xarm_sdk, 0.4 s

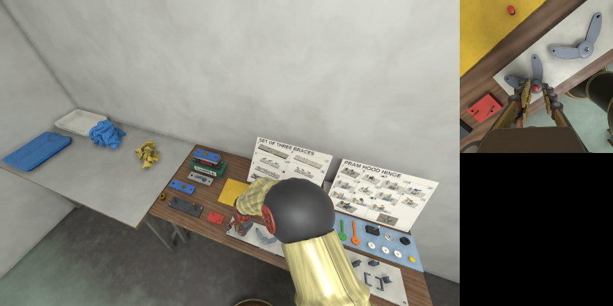R 327 393 53, 1 0 -100, -31 -95 0, 25. Base. Camera 38 246 975, 54 41 -73, 61 -79 0
arm.set_servo_cartesian([327.4, 393.5, 53.4, -179.9, -0.3, -18.0])
arm.set_gripper_position(161)
base.move(0.0, 0.0, 0.0)

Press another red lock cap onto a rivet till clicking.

arm.set_servo_cartesian([340.6, 393.3, 68.4, -180.0, -0.3, -18.5])
arm.set_gripper_position(162)
base.move(0.2, 0.1, 0.0)
